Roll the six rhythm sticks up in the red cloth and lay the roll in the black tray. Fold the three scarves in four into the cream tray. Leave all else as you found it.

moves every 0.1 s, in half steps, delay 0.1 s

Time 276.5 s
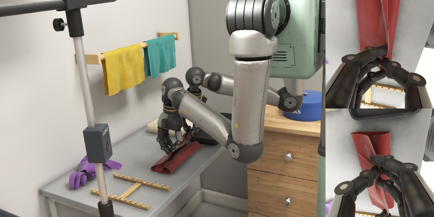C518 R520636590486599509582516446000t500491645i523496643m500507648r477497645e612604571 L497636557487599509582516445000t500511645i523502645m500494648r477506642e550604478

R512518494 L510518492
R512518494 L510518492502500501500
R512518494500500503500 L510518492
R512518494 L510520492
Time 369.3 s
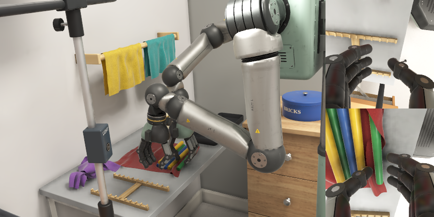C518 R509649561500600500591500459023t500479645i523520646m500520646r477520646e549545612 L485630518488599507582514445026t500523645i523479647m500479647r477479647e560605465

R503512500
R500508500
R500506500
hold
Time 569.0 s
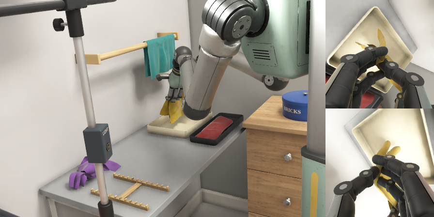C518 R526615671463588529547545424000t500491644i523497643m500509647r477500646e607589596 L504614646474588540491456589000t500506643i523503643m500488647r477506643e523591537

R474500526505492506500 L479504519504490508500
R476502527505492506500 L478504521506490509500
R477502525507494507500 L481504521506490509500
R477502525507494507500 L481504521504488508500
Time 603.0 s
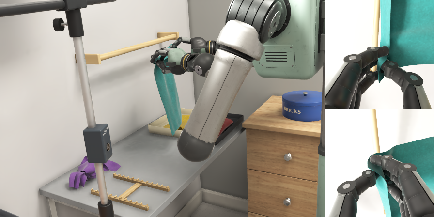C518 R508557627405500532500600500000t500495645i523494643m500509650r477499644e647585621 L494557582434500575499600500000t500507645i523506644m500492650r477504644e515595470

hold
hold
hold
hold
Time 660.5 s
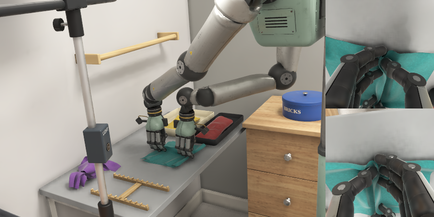C518 R514654578495600503444500417000t500488644i523501645m500506647r477500646e604581568 L486653597504600497555500583001t500511645i523501645m500492647r477501646e520554527

R504498498 L501496496
R504492498 L502490497
R504486498r500492497 L502484497
R504482498 L501480498
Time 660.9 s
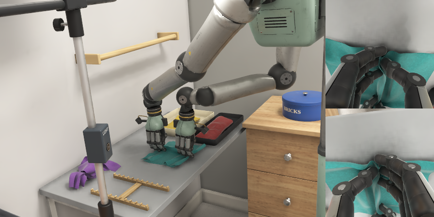C518 R514652578496600503444500417000t500489644i523499644m500507647r477499645e604581569 L486652597504600497555500583000t500510645i523503644m500492647r477501646e521556525

R501480498 L500478497
R501478498 L500476497
R501472498 L498470499
R500462500 L497462500
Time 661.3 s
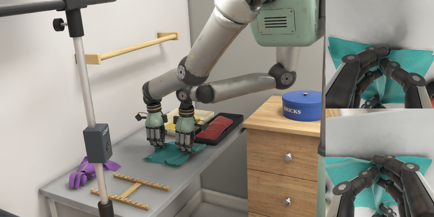C518 R515649578495600503444500417000t500489644i523498643m500507647r477498646e605581570 L486648597504600497555500583000t500510645i523504643m500492647r477501646e522558523

R500454500502498501500 L497454500
R502452501 L498450499
R500452500502500501500 L498448499
R500452500 L497448498
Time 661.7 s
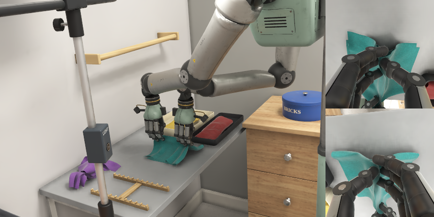C518 R514640578495600504445500416000t500489644i523498643m500507647r477498646e605581574 L486639597504600497555500583000t500510645i523504643m500492647r477501646e524561521

R500452500500500503500 L496450499
R501456506502496504500 L494456501500496500500e493490510
R502462511505490503500 L493460500500494500500e489488512
R502468518508480506500 L488466499500490500500
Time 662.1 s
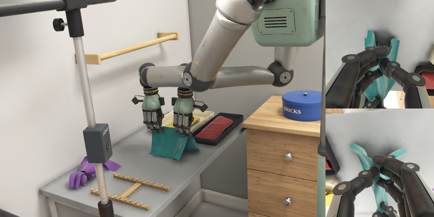C518 R514629579492600505447500415000t500490644i523498643m500507647r477498646e606581581 L484628597504600497554500584000t500510645i523504643m500492647r477501646e524561521

R502474526511474508500 L486474500500486500500
R500478532510472510500 L484476498500484503500
R499480533511470508500 L485478497500484503500
R497480532513470506500 L483478496502482504500
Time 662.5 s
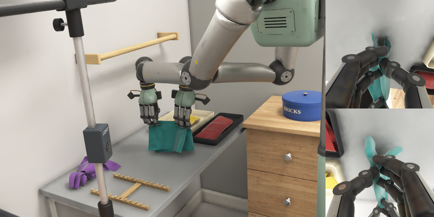C518 R513624585486599510462504408000t500490644i523498643m500507647r477497646e608581584 L482623597504600498547500588000t500509645i523504643m500492647r477502645e524561522

R496480534513472506500 L481478496502482504500
R490480535513470506500 L480480493504480505500
R486480534512470504500 L480478493505478506500
R484480533513470502500 L483480490505476506500
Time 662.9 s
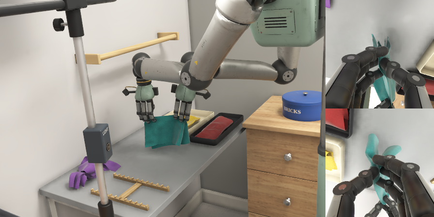C518 R511620593479597514484511402000t500490644i523498643m500507647r477497646e611581586 L477619597501600500534500594000t500509644i523504643m500492647r477502645e524561521

R481478533513470502500 L483480490505476506500
R477478535513470502500 L480480491509474509500
R473480532513472502500 L478478489510474510500
R470480528512472501500 L479480488511472508500
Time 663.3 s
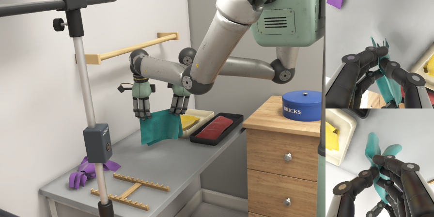C518 R506615601473595518509521403000t500490644i523498643m500507647r477497646e608580587 L472614595494600506513495599000t500509644i523504643m500492648r477503645e524565516

R468480529512472501500 L479480488513470509500
R467480526512472501500 L482482487513472509500
R466482525510472500500 L483484486513472506500
R464482523509472501500 L482484487513470506500
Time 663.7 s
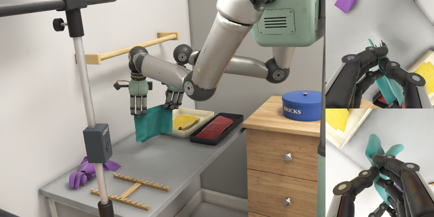C518 R498611608469593520530529409000t500490644i523498643m500507647r477497646e602579587 L468610593486598513493486599000t500509644i523504643m500492648r477503645e525568511

R462482522509474501500 L482484487513470506500
R462484520509474501500 L485484487511470505500
R463484518509472501500 L486484485511470505500e498504489
R460484516509472501500 L486486485511470505500
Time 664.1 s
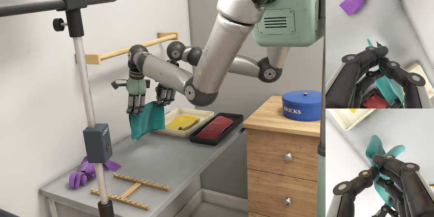C518 R490608612465592519548535419000t500490644i523498643m500507647r477497646e595577586 L464607591479596518472477593000t500509644i523504643m500492648r477503645e525570507

R459484513509474501500 L487486484511466505500
R460486508506476502500 L487488484509466504500
R459486510506476502500 L486486485509468504500e488496496
R458486507506474502500e459484496 L488488486510468502500e489496502
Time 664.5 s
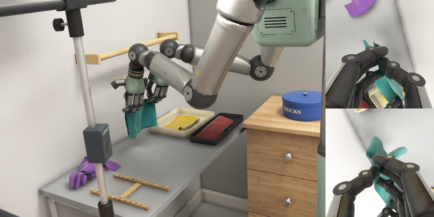C518 R481605615461591516563539432000t500490644i523498643m500507647r477497646e587574586 L461604588472594519452469582000t500509644i523504643m500491648r477504645e523570504

R459486506506474502500e461484497 L488488486510468502500e489496502
R459488503506476502500e460480501 L489488485509468504500e487494501
R460488501506476502500e461476510 L490488486509470504500e488492504
R467490499504480501500 L492490487508474503500e491492506
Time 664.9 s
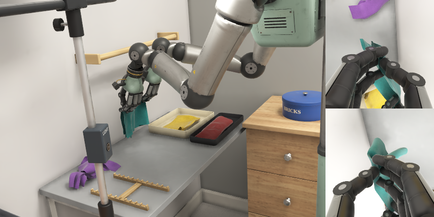C518 R471603616458590512574542448000t500490644i523497643m500507647r477497646e579570586 L458602586465592519435461565000t500509644i523504643m500491648r477504645e521570504

R476492500503486502500 L494492491506480502500e491494506
R487494501
L502498497500498500500
R503496500500500500500
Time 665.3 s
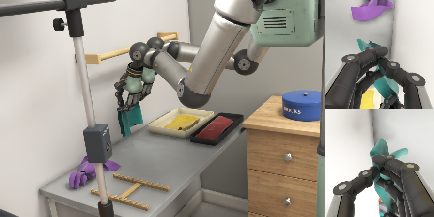C518 R466602616456589510578544456000t500490644i523497643m500507647r477497646e576568587 L456601584462591519428458556000t500509644i523504643m500491648r477504645e520569504

hold
L501498498500500500500
hold
hold
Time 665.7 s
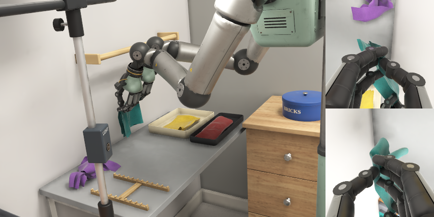C518 R466602616456589510579543456000t500490644i523497643m500507647r477498646e576568587 L456601584462591518428459556000t500509644i523504643m500491648r477504645e519569504

hold
hold
hold
hold
